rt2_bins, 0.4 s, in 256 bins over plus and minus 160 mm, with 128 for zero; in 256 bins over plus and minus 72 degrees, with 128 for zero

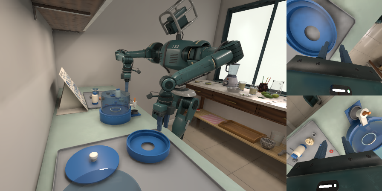R 403 -116 155, 0 0 -100, 48 88 0, 48. L 476 341 85, 0 0 -100, -100 -8 0, 36. Base. Camera 920 743 407, -59 -75 -28, -79 60 6

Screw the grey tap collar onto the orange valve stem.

0 122 52 121 128 127 114 144 128 128 128 128 128 128 171 128 128 128
